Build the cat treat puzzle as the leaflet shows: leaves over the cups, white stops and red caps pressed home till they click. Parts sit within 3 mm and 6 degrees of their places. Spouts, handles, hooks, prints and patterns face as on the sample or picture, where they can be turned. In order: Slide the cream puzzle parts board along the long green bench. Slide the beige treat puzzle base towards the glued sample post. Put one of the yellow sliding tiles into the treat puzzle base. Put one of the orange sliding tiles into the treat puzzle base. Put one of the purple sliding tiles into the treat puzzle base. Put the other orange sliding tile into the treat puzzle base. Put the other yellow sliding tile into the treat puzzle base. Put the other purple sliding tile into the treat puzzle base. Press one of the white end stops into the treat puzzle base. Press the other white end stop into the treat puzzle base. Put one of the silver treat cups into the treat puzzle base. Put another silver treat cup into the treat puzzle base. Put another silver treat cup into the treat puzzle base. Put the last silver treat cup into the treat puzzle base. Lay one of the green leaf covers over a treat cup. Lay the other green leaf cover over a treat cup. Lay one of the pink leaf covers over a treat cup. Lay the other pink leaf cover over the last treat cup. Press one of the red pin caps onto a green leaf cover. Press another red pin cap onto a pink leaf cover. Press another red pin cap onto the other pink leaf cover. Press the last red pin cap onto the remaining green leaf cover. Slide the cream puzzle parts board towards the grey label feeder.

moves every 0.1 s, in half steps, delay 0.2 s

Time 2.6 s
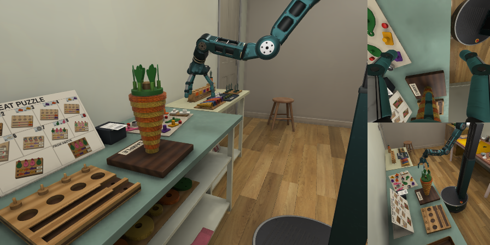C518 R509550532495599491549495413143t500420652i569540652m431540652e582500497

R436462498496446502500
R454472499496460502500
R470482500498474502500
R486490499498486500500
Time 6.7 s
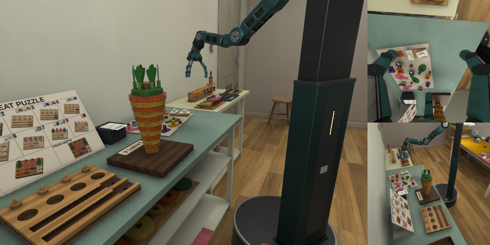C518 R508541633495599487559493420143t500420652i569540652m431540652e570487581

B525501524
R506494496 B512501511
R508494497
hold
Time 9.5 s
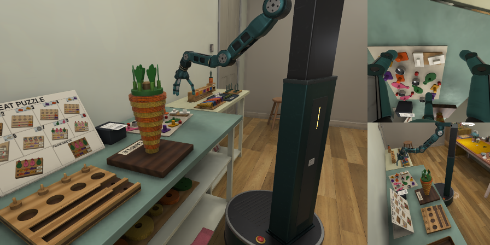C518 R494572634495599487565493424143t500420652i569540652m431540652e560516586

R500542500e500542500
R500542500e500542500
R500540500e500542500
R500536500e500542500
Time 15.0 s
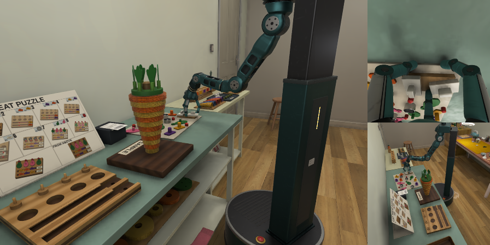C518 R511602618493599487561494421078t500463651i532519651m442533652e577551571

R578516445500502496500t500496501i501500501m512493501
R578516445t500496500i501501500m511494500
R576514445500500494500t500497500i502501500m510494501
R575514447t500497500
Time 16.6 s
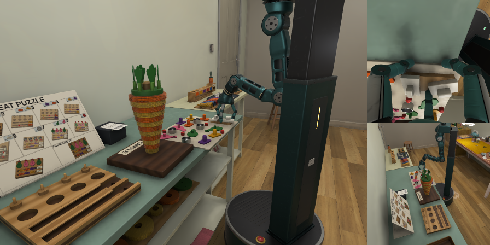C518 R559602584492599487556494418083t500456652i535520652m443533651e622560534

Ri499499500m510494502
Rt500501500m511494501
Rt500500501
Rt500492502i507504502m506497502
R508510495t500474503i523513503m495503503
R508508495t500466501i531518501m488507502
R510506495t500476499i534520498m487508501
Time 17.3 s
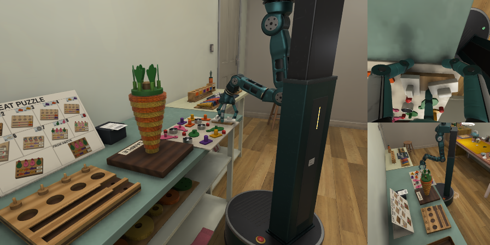C518 R560602584492599487556494418088t500452653i537521653m443533651e622560534

R510498497t500486497i535520494m490506498
R508482501t500493498i530517491m497502499
R504450506500500502500t500496499i507504497m500500499
R503432508i496498502
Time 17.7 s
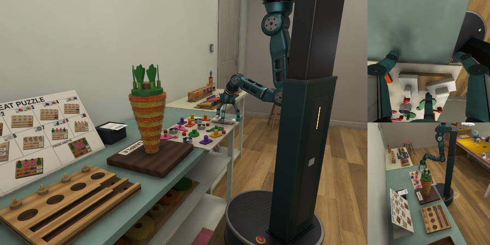C518 R561601583495599487557493419146t500421653i572541652m429541652e622560534

R503438508t500501500i492496503m501499500
R502458506
R502480502
R500494500
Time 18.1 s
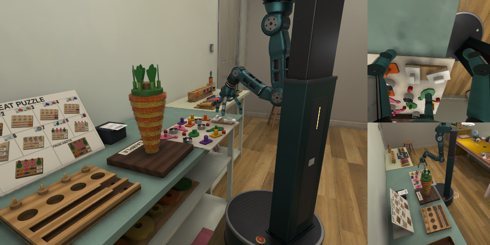C518 R562589585494599488557493418147t500419652i572541652m430540652e618561537

hold
hold
R500490504500502500500
R503478510502508500500
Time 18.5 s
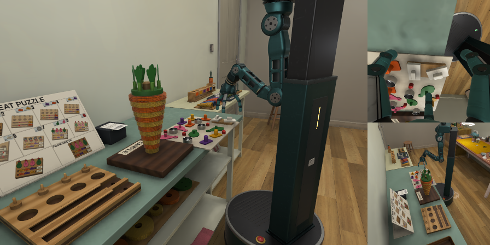C518 R562588585494599488557493418145t500419652i570541652m430540652e618561538

R508468528504522498500
R515464545506536496500
R519464567510552493500
R521468579509562491500
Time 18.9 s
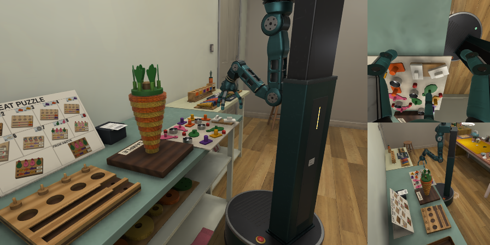C518 R564582590494599491545495411145t500419652i570541652m430540652e613561542

R521474575509560489500
R518480561507548489500
R513486543505534492500
R508490528504522496500
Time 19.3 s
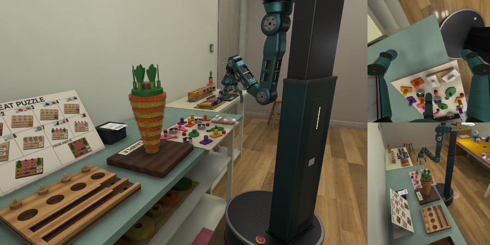C518 R568576605498600499506499400145t500419652i570541652m430540652e604561551

R503496512502510498500
hold
hold
hold
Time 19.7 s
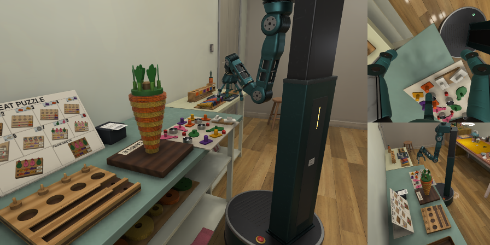C518 R569575609500600500496500400145t500419652i570541652m430540652e602561554

B500500498
B499500492
B499500482
R502500500 B498500471
B497500462
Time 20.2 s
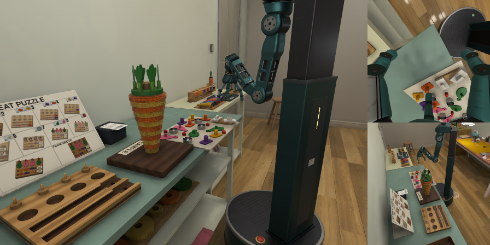C518 R571575610500600500494500400145t500419652i570541652m430540652e602561554

R502500502 B496500453
B496500446
B495500439
B495500433
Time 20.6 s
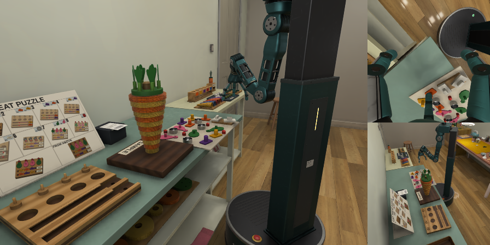C518 R582575614500600500481500402145t500419652i570541652m430540652e607561555

B494500426
R502500500 B494500422
B494501418
B494501415
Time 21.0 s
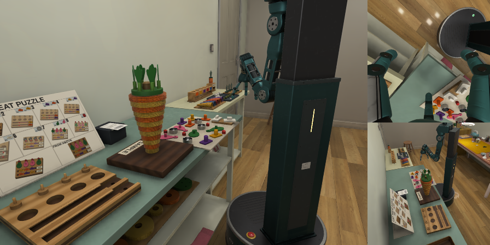C518 R602575618500600500461500408145t500419652i570541652m430540652e613561555

B494501415
B493501415
B493501416
B493501417
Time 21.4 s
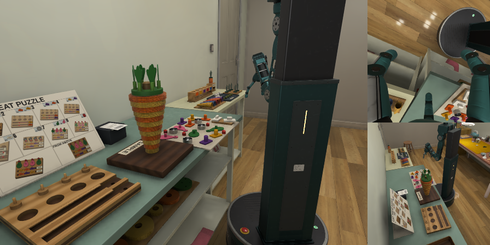C518 R626575618500600500440500420145t500419652i570541652m430540652e621561554

B494501421
B495501426
B495501431
B495501438
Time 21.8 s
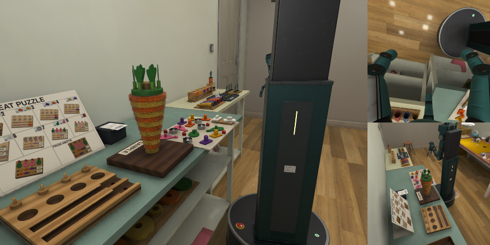C518 R647575612500600500423500436145t500419652i570541652m430540652e628561551

B496500445
B497500453
R498500500 B497500461
R498500502 B498500470
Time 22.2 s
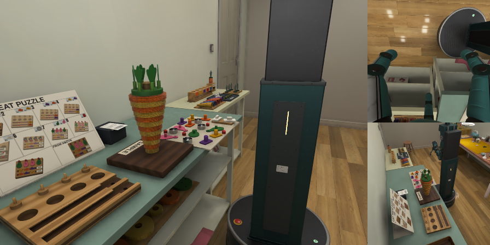C518 R661575604500600500414500449145t500419652i570541652m430540652e632561547

B499500480
B499500489
B497500497
R498500500 B490500500
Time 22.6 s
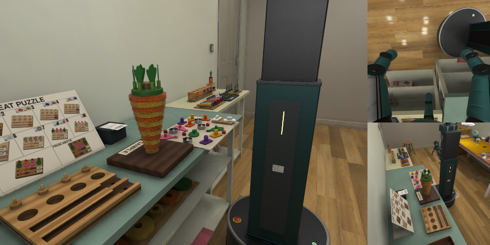C518 R666575601500600500411500455145t500419652i570541652m430540652e634561546

B480500501
B469500501
B460500502
B451500502
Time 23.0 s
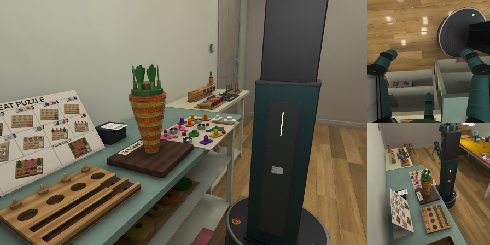C518 R663575595500600500411500455145t500419652i570541652m430540652e630561540

B444500502
B438500502
R500498498 B434500502
B431500502
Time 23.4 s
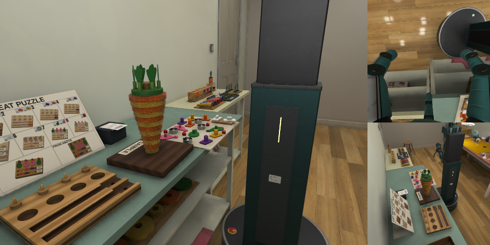C518 R652575575500600500411500455145t500419652i570541652m430540652e620561520

B428500501
B429500501
B430500501
B433500501
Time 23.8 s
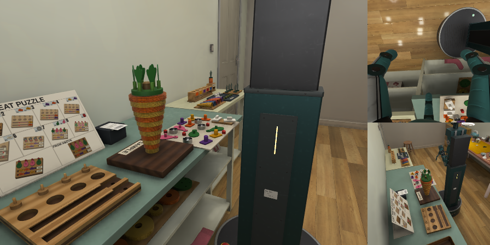C518 R637575549500600500411500455145t500419652i570541652m430540652e606561494

B438500501
B444500501
B451500500
B459500500
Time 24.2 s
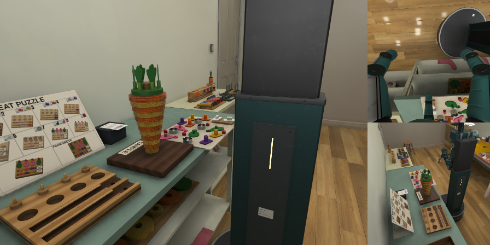C518 R625575526500600501411500454145t500419652i570541652m430540652e593561471

B469500500
B478500500
B489500500
B497500502
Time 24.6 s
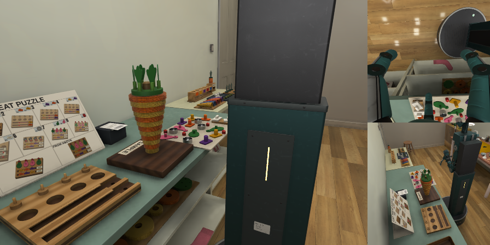C518 R618575514500600501411501454145t500419652i570541652m430540652e587561459

B501500507
B502500516
B503500525
B504500534
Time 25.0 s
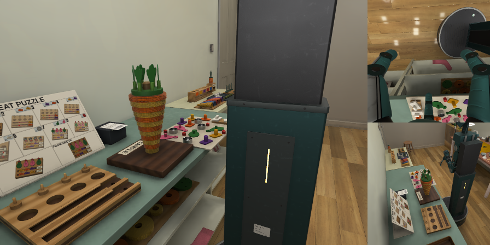C518 R616575515500600500412500452145t500419652i570541652m430540652e586561458

R498500500 B504500541
B505500549
B506500556
R498500500 B507500563
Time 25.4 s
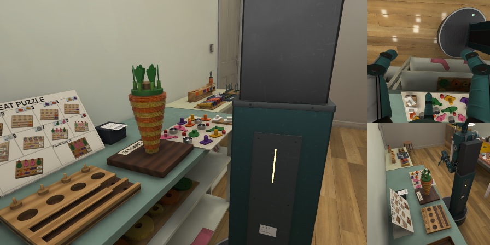C518 R607575520500600500418500443145t500419652i570541652m430540652e583561461

B507500568
B508500573
B509501577
B509501582
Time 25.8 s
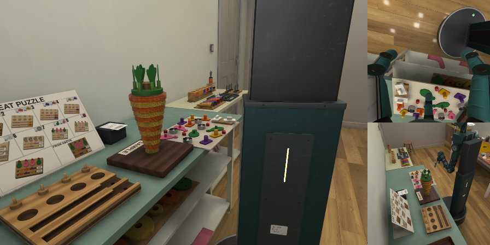C518 R590575528500600500431500428145t500419652i570541652m430540652e578561465

B509501584
B509501586
B509501586
B509501586
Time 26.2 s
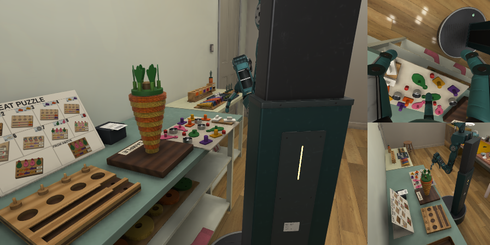C518 R567575533500600500450500413145t500419652i570541652m430540652e571561469

B509501586
B509501584
B509501582
B509501579
